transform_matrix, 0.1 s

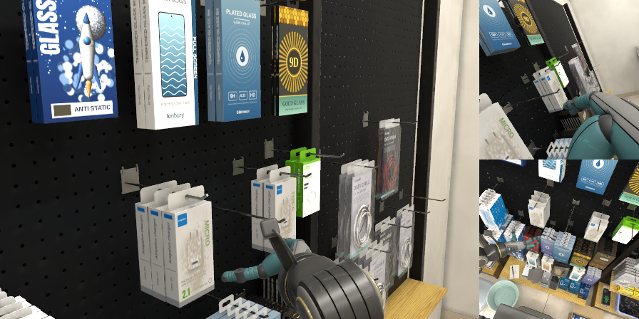R 453 88 1264, 95 -2 -31, -1 -100 4, 81, tips 13 -22 97, 18 100 99, 3 101 99. Camera 100 545 1510, 63 -76 -18, -77 -64 -2
matrix: 0.308 -0.010 0.951 0.453 0.034 -0.999 -0.022 0.088 0.951 0.039 -0.307 1.264; gripper: 0.081; thumb: 0.013 -0.022 0.097; index: 0.018 0.100 0.099; middle: 0.003 0.101 0.099

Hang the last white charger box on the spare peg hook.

done
